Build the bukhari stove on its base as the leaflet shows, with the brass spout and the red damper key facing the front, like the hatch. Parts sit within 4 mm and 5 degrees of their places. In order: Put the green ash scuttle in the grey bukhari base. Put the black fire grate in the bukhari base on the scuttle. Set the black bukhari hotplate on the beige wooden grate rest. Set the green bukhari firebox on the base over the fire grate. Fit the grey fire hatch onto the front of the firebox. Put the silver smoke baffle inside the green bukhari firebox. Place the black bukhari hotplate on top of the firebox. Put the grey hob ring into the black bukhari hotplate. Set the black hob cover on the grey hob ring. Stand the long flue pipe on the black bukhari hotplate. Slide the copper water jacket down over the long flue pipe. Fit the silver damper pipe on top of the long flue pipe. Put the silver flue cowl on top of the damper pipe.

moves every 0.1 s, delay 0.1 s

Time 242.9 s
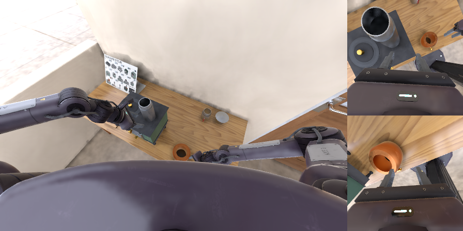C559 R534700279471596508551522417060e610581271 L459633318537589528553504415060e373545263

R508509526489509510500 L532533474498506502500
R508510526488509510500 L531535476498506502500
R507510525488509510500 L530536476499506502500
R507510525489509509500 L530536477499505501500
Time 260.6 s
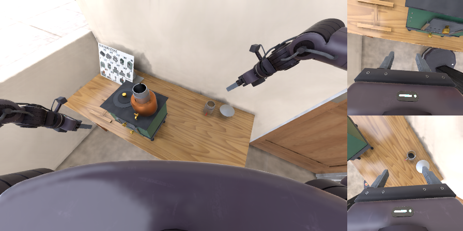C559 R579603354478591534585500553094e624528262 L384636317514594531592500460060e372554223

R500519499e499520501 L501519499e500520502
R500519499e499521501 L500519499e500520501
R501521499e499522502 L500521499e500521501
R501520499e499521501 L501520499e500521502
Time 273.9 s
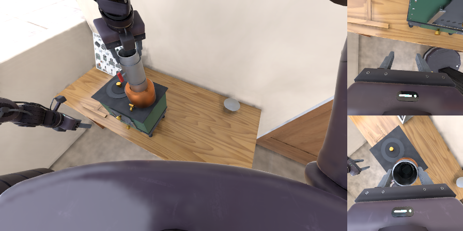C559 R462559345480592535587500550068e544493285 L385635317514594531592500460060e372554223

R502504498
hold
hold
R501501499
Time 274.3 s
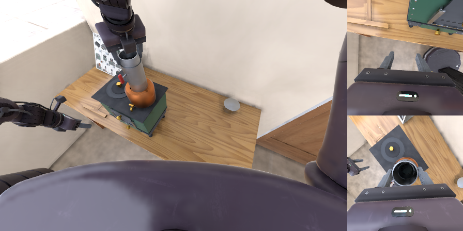C559 R462560345480591535586500550068e545493286 L385635317514594531592500460060e372554223

hold
R501499499500500500500
hold
hold
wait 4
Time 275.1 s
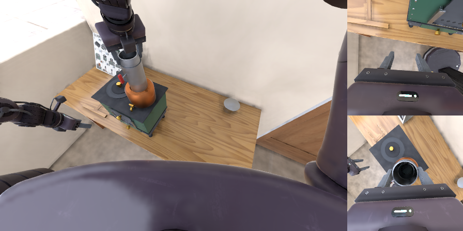C559 R462560345480592535586500550068e545493286 L385635317514594531592500460060e372554223

hold
R501499498500500500520
R501500499
R502501499
R502502499
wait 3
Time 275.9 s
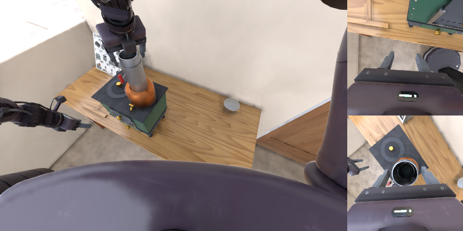C559 R462561345480592535586500550088e545494286 L385635317514594531592500460060e372554223

hold
hold
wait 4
R503492495
R505481491
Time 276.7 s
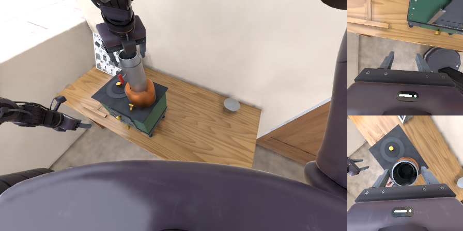C559 R462561345480592535586500550088e545493286 L385635317514594531592500460060e372554223

R508471488
R510464485500500500515
R520470491500501500500
R533485502501501500500
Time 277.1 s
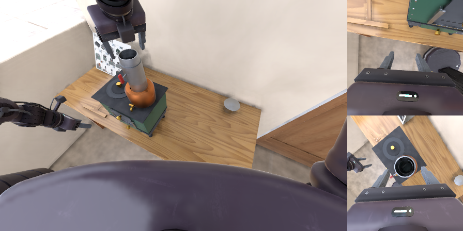C559 R465549340480591535586500550088e548489282 L385635317514594531592500460060e372554223

R542499512501501500500
R547509518
R547515518501501500500
R545517516501502500500
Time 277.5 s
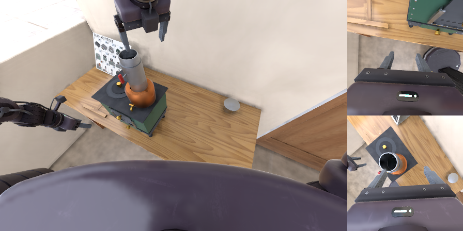C559 R482547345480591536587500549103e562488282 L385635317514594531592500460060e372554223

R543520512502503500500e531507501 L500499498501499500500
R543526508503504500500
R541530504504504500500 L501499498500500500500
R539534502504505500500 L501499499
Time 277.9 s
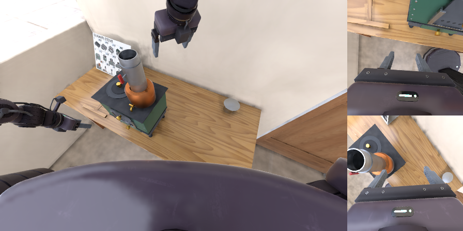C559 R501557351482590540589498545103e578492282 L385635317514594532592500461060e372554222

R538536501504505500500
R538536500504505500500
R537535500504505500500e524515497
R538534500504506500500
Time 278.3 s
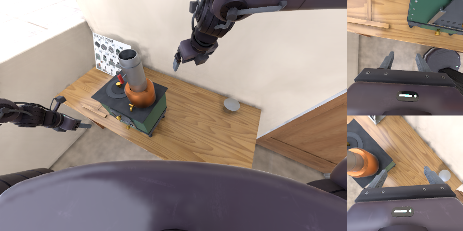C559 R518573351485587547592496538103e592499282 L385635317514594532592500460060e372554223

R538534499504506500500
R538535499504505500500
R538536500504505500500
R538535501505505500500e525530495
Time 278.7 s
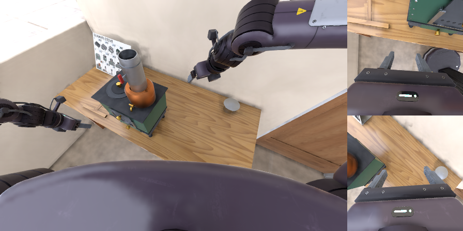C559 R534589352489584553595493530103e603507279 L385635317514594532592500460060e372554223

R538535500505505500500e527534492
R538535499504505500500e526536489
R537535499504505500500e526542486
R538535500505506500500e524540482
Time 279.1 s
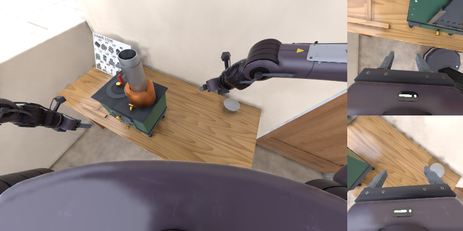C559 R551605352494580559597492522103e615522275 L384635317514594532592500460060e372554223

R538536501505506500500e520536480
R536536501506507500500e516532479
R534538501507508501500e512529480
R533539502508509501500e509526486
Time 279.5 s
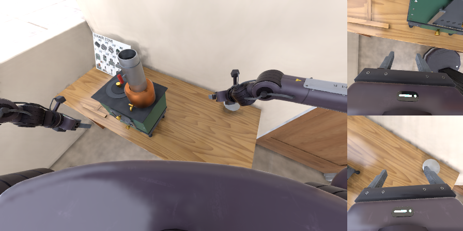C559 R567622353500576565599490512103e624538266 L384635317514594532592500461060e372554223

R531539503510511500500e503525493
R528539503511513500500e499527500
R526539503511514501500e495529506
R524538503512514501500e491531511
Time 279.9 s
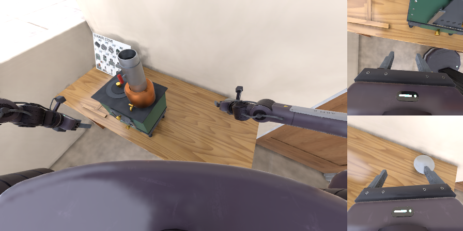C559 R581640354512566574599490493103e626550262 L384635317514594532592500461060e372554223

R523537503513514500500e486532517
R522537503513513501500e482535518
R521536503512513501500e479537517
R520536503511513500500
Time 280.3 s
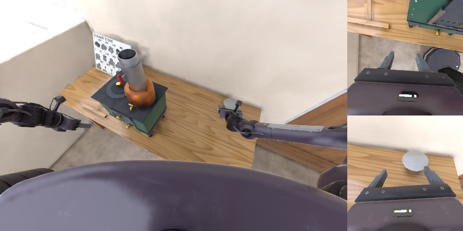C559 R592657355529553580595493470103e621564267 L384635317514594532592500461060e372554223

R516530503510511501500
R511521502508508501500
R506512501505505500500
hold
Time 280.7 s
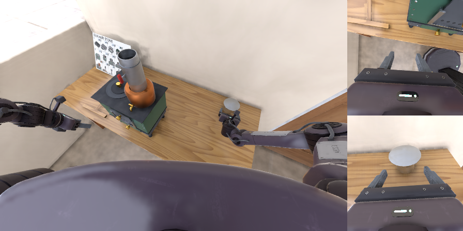C559 R601670356542542580589498454103e612577273 L384635317514594532592500461060e372554223

hold
hold
hold
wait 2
R500500501
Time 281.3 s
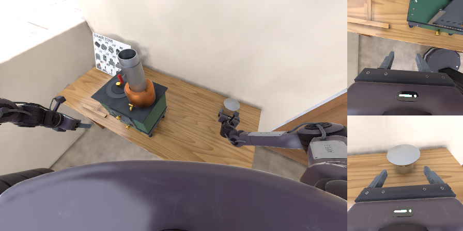C559 R601671356544540580588499452103e611579273 L384635317514594532592500461060e372554223

hold
hold
hold
R504504509500500501500
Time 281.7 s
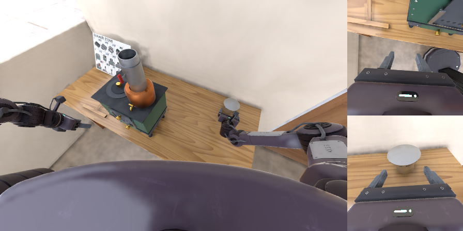C559 R601672356544540580588499452103e610579274 L384635317514594532592500461060e372554223

R508509519500500502500
R511511521
R511511520
R511509519
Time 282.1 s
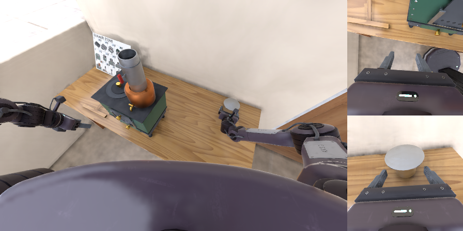C559 R604676364543541580588500452103e608581274 L384635317514594532592500461060e372554223

R510509518
R509508517
R508507514
R505504507
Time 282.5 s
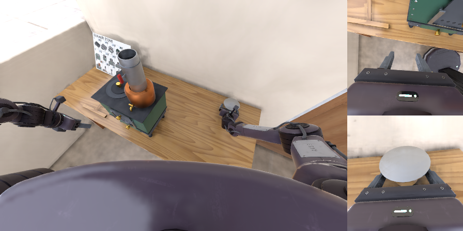C559 R609680373543541580588500452103e602586277 L384635317514594532592500460060e372554223

R502500502
hold
R500499499501500500461
R500499499
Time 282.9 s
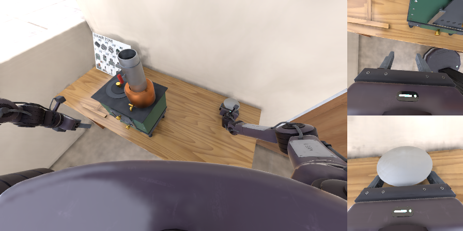C559 R610681374543541580588501452103e600587277 L384635317514594532592500460060e372554223

hold
hold
hold
hold
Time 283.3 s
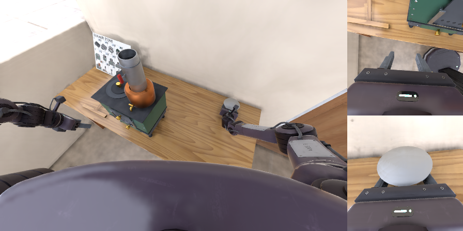C559 R610681374543541581588501452077e600587277 L384635317514594532592500461060e372554223

R500498499
R500490499
R501481500
R502479500500500500500
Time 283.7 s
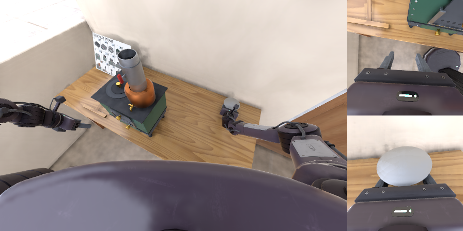C559 R609678374543541581588501453077e602586277 L384635317514594531592500460060e372554223

R501481499
R501488499
hold
hold
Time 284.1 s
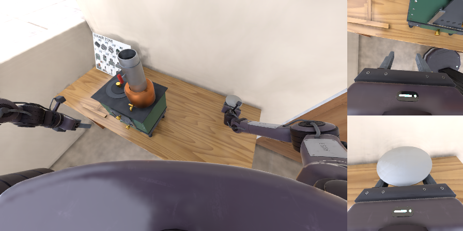C559 R610672374543541580588501453077e607581276 L384635317514594532592500460060e372554223

hold
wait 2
R500499498
hold
hold
